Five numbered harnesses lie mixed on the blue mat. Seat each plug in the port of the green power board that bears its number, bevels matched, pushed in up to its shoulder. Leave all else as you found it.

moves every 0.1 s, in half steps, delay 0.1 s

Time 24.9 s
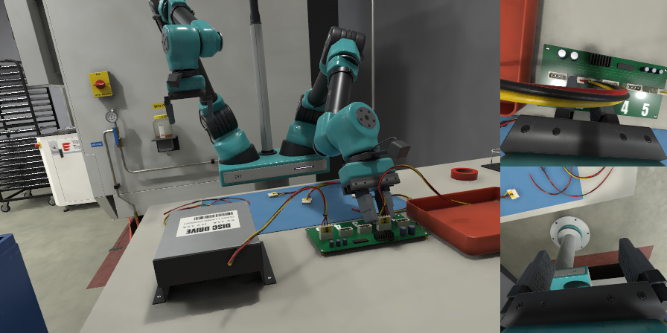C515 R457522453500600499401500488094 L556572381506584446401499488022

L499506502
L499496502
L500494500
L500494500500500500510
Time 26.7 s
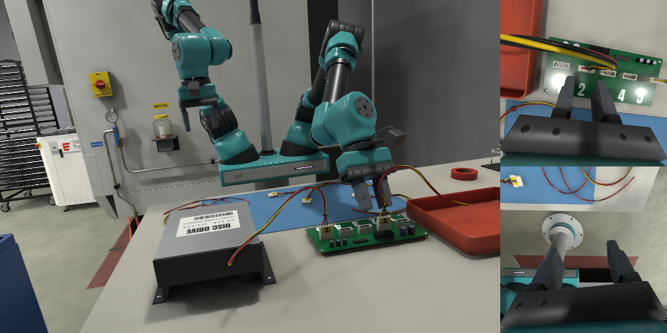C515 R464529451500600499407500464059 L555567385506585448401499488027

R539538488500462500500
R539538488500462500500
R542538487500462500500
R542538487500462500500
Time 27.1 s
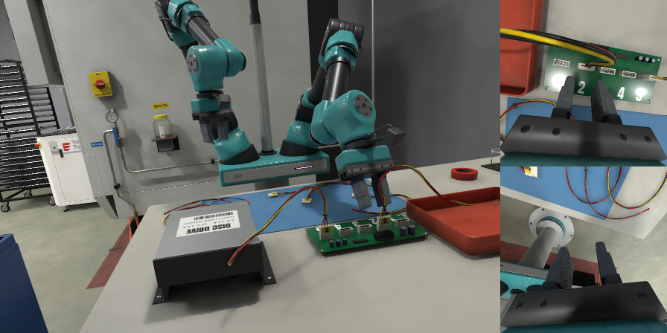C515 R473537449500600500421500438036 L555567386506585448401499488027

R543540485500462500500
R540538486500462500500
R540538486501462498500
R542540487501462498500
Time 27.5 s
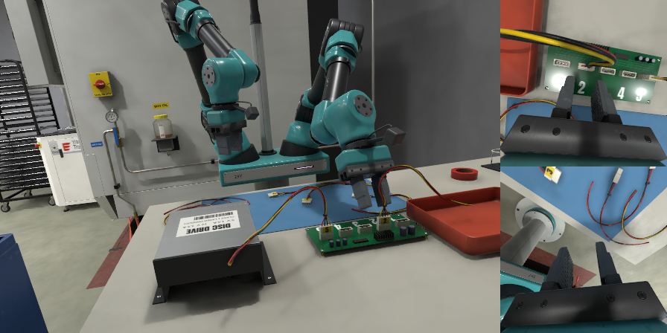C515 R483546445500600500443500418036 L555567386506585448401499488027

R540540486498462499500
R541540484498462499500
R541540484500464500500
R541542484500462500500
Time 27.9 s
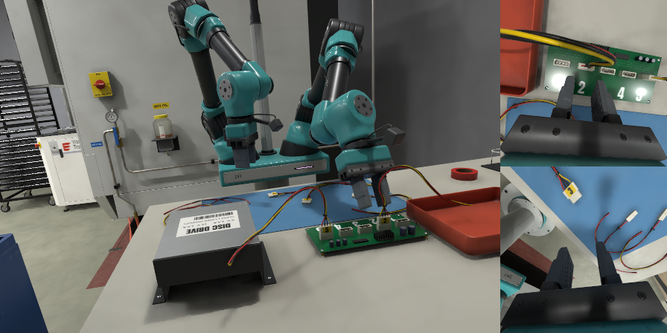C515 R492555442500600500469500405036 L555567386506585448401499488027

R540544486500460500500
R537544487500462500500
R530544487500462500500
R522542490500464500500
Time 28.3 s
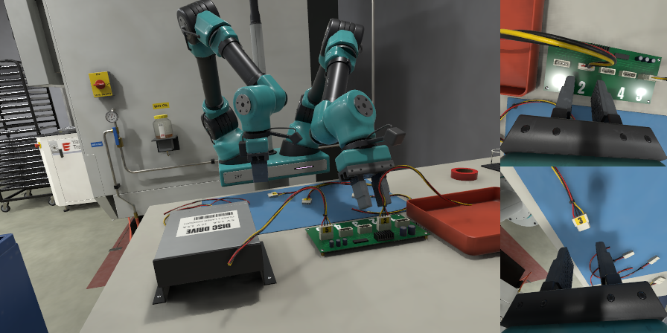C515 R501565439500600500498500400036 L555567386506585448401499488027

R513536494500474500500
R504524498498484499500
R500510500
R500502500
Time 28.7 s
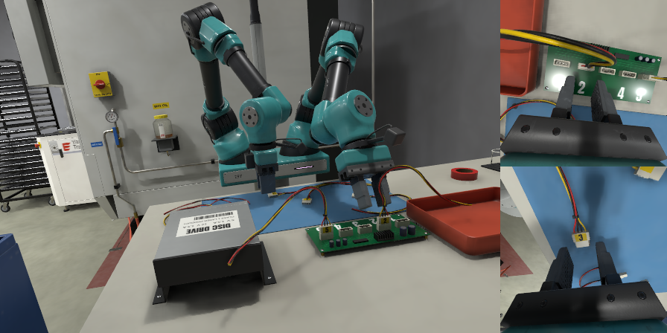C515 R503571438500600500516500401036 L555567386506585448401499488027

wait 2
R497504498500500500493
R494506499
R494510499500502500500
R494512499
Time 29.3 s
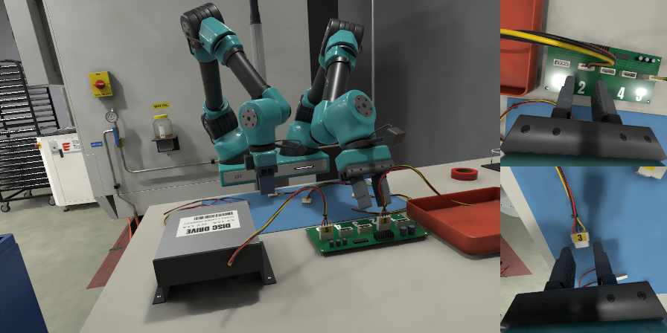C515 R502572438500600500516500401029 L555567386506585448401499488027

R496514500
R497512501
R499510502
R500508500
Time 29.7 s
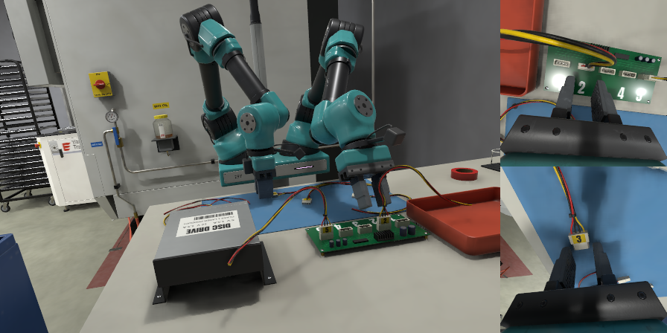C515 R501575438500600500515500401029 L555567386506585448401499488027

R500506500
R500504500
hold
hold
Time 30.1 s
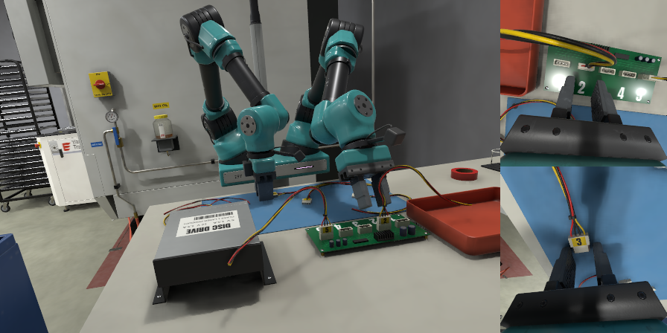C515 R501576438500600500515500401029 L555567386506585448401499488027

R500500500500500500471
hold
hold
hold
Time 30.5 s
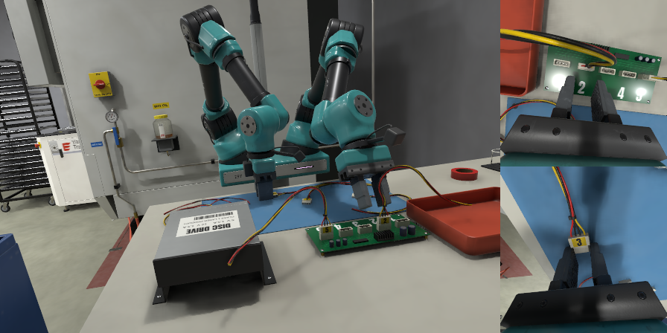C515 R501576438500600500515500401021 L555567386506585448401499488027

hold
hold
R500492500 L497486505505506503509
R500482500503500499500 L494472515512512507500
R501474498507498492500 L484468532516518512500
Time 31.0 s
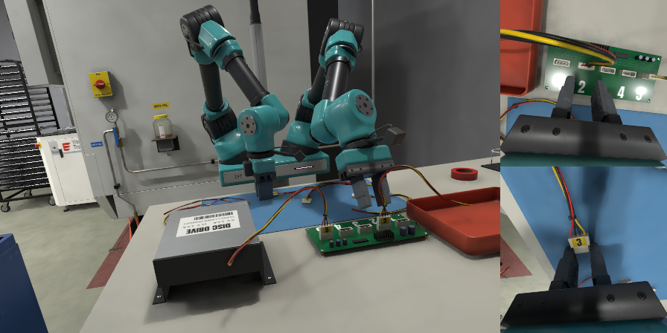C515 R501576438500600500515500401020 L555566386504586449401499490029

R500472496512496486500 L475474548516522516500
R499470495518492480500 L467476557515524518500
R502474492521490475500 L466484559515524518500
R504474489524490474500 L465486558511524518500
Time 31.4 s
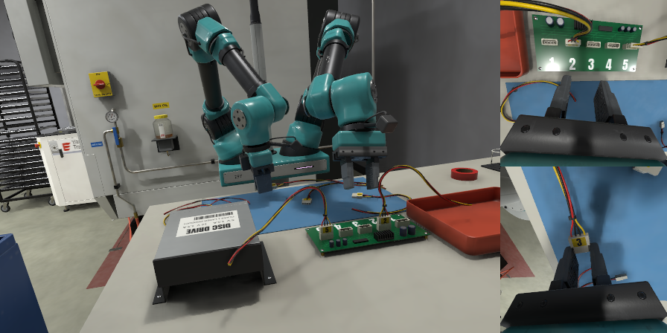C515 R501570437509599508519507402020 L550560395488590459401488504036

R504474484524490474500 L466488556508522518500
R504476481522490473500 L466490556506522517500
R505476480523490472500 L466492556503522518500
R505478480525490473500 L466494556499522518500
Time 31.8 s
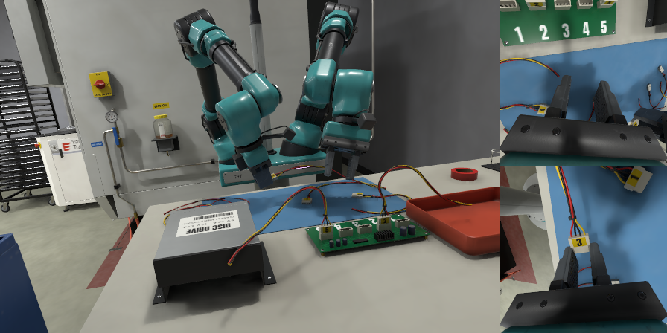C515 R502564434527593526529518406020 L543557407470590468405475520036

R506480478524490474500 L464492555496522519500
R506480478522490473500 L462492554495522518500
R507480476523490472500 L463494553493524517500
R505482475523490472500 L460496551488524516500
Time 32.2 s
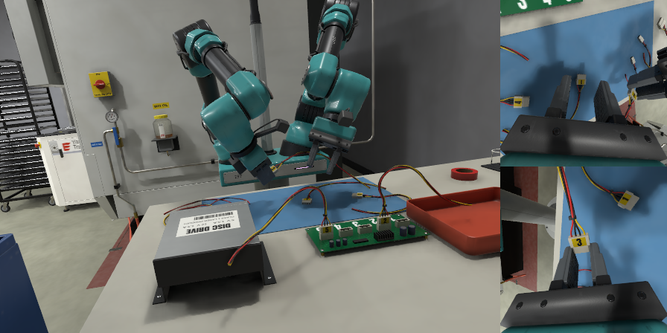C515 R503559429541580544541527413020 L534555419453584471414464535036

R505484475524490474500 L459496548486522517500
R506486478524490474500 L455496543482522515500
R506488481524492474500 L451496534480524514500
R504492484517494482500 L448496514479526513500
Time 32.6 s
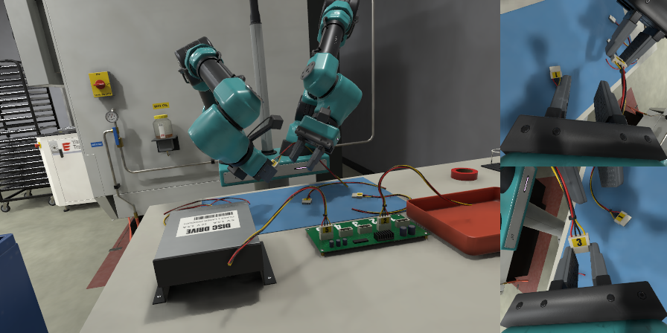C515 R504555424551561560553532422020 L525554429440574471426460554036

R501494489509496489500 L453498494477524512500
R501498494 L465498485482518508500
R501500498503500499500 L480498486488510505500
L489500491
